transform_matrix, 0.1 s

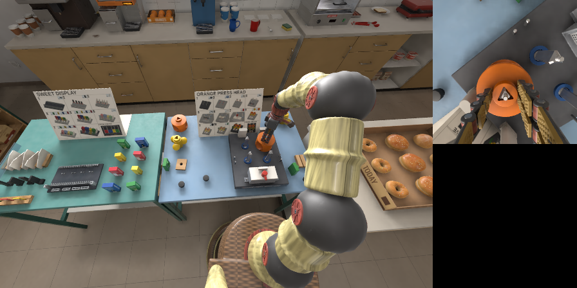R 615 -68 145, 0 0 -100, -89 46 0, 44. Base. Camera 48 195 933, 53 3 -85, 6 -100 0
matrix: -0.462 -0.887 0.001 0.615 -0.887 0.462 0.004 -0.068 -0.004 0.001 -1.000 0.145; gripper: 0.044
base: 0.000 0.000 0.000

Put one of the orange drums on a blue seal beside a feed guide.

matrix: -0.462 -0.887 0.001 0.615 -0.887 0.462 0.007 -0.068 -0.006 0.002 -1.000 0.145; gripper: 0.056
